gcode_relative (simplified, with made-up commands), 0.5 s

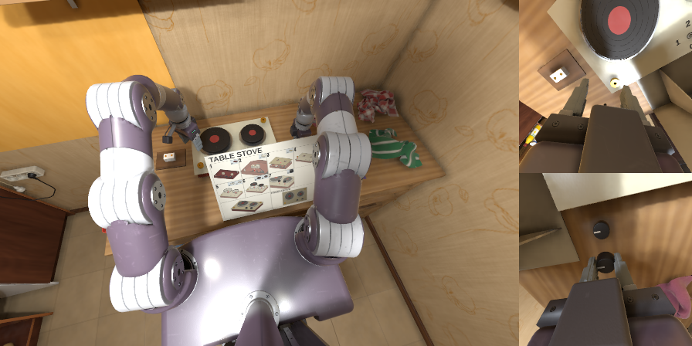R 513 -321 68, -1 1 -100, 100 0 -1, 32. L 547 134 167, 1 0 -100, -71 -70 -1, 60. Base. Camera 7 -16 824, 46 -11 -88, -23 -97 0

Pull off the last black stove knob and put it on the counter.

T1 G91 G1 X-0.1 Y-5.1 Z-45.0 A0.3 B-0.1 C0.0 S0.2
